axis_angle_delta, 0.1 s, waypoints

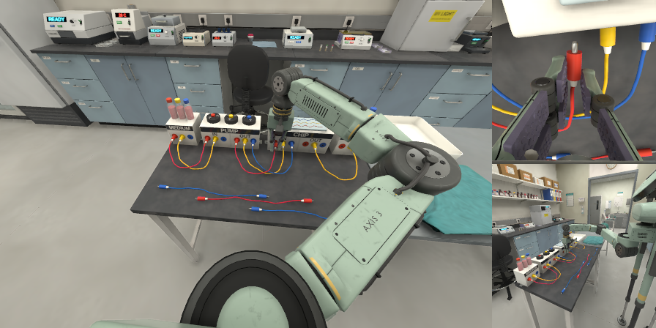R 748 -68 75, 0 0 -100, -12 -99 0, 12. Base. Head 5 47. Camera 235 7 510, 68 6 -73, 9 -100 0

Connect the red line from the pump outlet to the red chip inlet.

position: 0.5 0.1 -0.8; rotation: -0.01 -0.01 1.00 4.2; gripper: 0.0
base: 0.0 0.0 0.0
